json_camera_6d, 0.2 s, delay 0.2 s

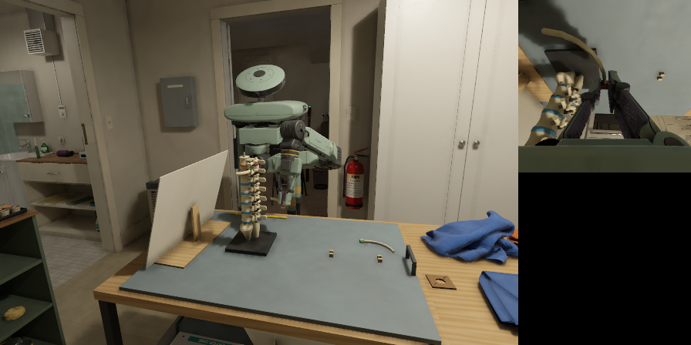R 86 96 1022, -13 99 -5, 94 10 -32, 12. Base. Camera 1355, -4 -97 -24
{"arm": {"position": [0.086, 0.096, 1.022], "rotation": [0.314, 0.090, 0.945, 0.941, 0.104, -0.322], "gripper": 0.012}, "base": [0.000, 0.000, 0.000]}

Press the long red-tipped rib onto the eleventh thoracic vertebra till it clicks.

{"arm": {"position": [0.097, 0.199, 1.033], "rotation": [0.285, 0.046, 0.957, 0.958, 0.030, -0.287], "gripper": 0.000}, "base": [0.000, 0.000, 0.000]}
